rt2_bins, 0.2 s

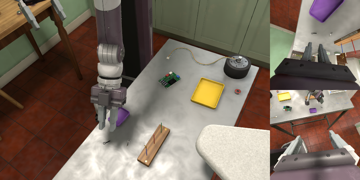R 374 -38 252, 33 57 -75, 94 -29 18, 94. L 588 263 79, 59 10 -80, -16 99 0, 24. Camera 860 522 673, -56 -30 -77, -39 92 -8

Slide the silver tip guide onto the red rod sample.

0 128 128 128 128 128 128 0 128 128 128 128 128 128 190
